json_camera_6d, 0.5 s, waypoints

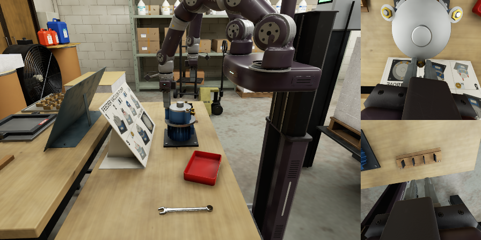R 73 -250 1315, 0 92 40, -4 -40 92, 20. L -65 -78 1044, 1 92 39, -12 39 -91, 20. Base. Camera 534, -1 -92 -40
{"right": {"position": [0.073, -0.250, 1.315], "rotation": [-0.999, 0.017, -0.034, -0.038, -0.401, 0.915], "gripper": 0.020}, "left": {"position": [-0.065, -0.078, 1.044], "rotation": [0.992, 0.040, -0.116, -0.123, 0.389, -0.913], "gripper": 0.020}, "base": [0.000, 0.000, 0.000]}

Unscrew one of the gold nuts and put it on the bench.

{"right": {"position": [0.073, -0.250, 1.315], "rotation": [-0.999, 0.017, -0.034, -0.038, -0.401, 0.915], "gripper": 0.020}, "left": {"position": [-0.065, -0.078, 1.043], "rotation": [0.992, 0.040, -0.123, -0.129, 0.389, -0.912], "gripper": 0.000}, "base": [0.000, 0.000, 0.000]}
